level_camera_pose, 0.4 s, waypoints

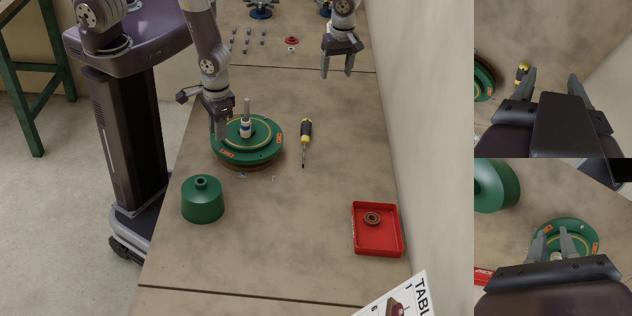R -58 819 1007, 0 100 1, -45 -1 89, 28. L 291 790 1252, 0 100 1, 98 0 18, 64. Base. Camera 944, -1 67 74, 100 1 0
R485705502500600501455499589028 L573697563500600501598500518064 B500500500

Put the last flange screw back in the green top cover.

R498705492500600500411500546028 L573697563500600501598500517064
